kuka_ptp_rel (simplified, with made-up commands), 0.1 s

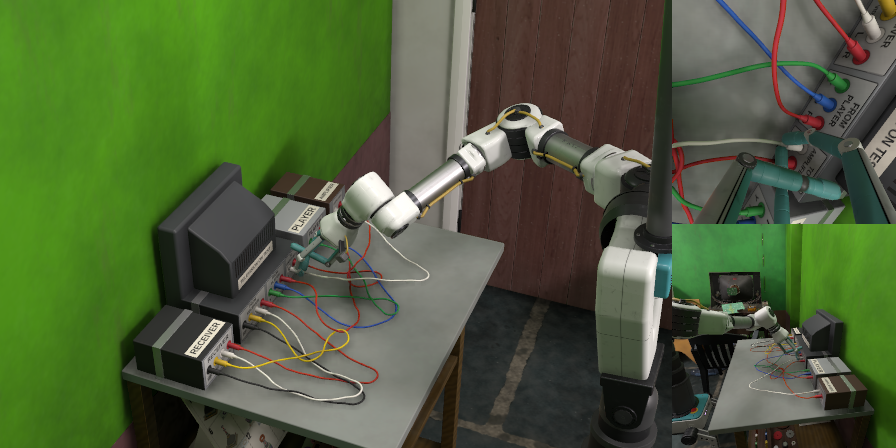R joints 89 42 -104 101 48 -60 74, 758 -181 44, 55 0 -84, 84 0 55, 33, tips 0 53 154, 7 0 198, -8 1 198. Torso joints 292. Base. Camera -83 1517 1454, 34 -76 -56, -92 -40 -1

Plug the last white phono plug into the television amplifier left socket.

PTP_REL {A1 0.60, A2 -0.59, A3 -0.48, A4 -1.12, A5 0.79, A6 0.55, A7 -0.45}
GRIP(40.0)
